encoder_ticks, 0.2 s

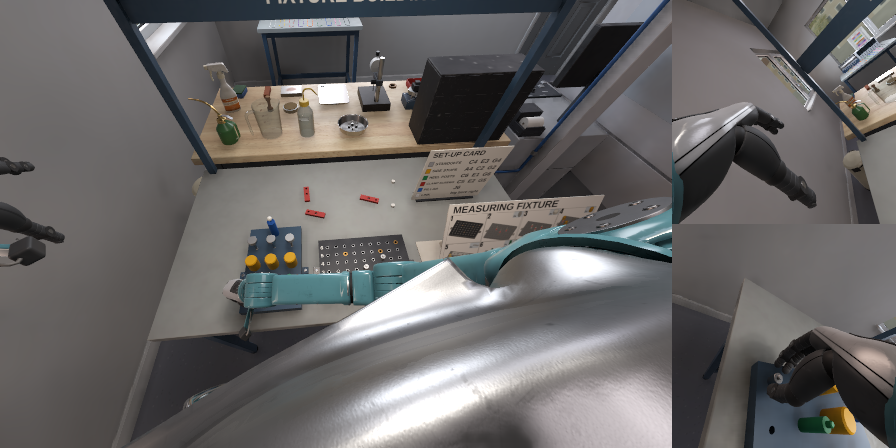R joints 23 -1 -65 73 0 -51 32, 367 101 50, 0 0 -100, 81 59 0, 26, tips 15 26 124, 24 67 126, 7 67 125. L joints 73 70 -76 134 15 -65 79, 499 264 447, 56 0 -83, -83 0 -56, 96, tips 15 12 123, 21 -106 124, 4 -106 125. Torso joints 535. Base. Head -28 56. Camera 80 -34 720, 50 -27 -83, -48 -88 0
2309,2032,1312,2873,2052,1465,2415,26,15,26,124,24,67,126,7,67,125,2881,2843,1181,3570,2222,1304,2943,96,15,12,123,21,-106,124,4,-106,125,535,0,0,2048,1724,2681

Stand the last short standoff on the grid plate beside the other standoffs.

2309,2033,1312,2874,2052,1465,2415,18,15,30,124,24,61,126,7,62,125,2881,2842,1181,3570,2222,1304,2943,96,15,12,123,21,-106,124,4,-106,125,535,0,0,2048,1724,2681
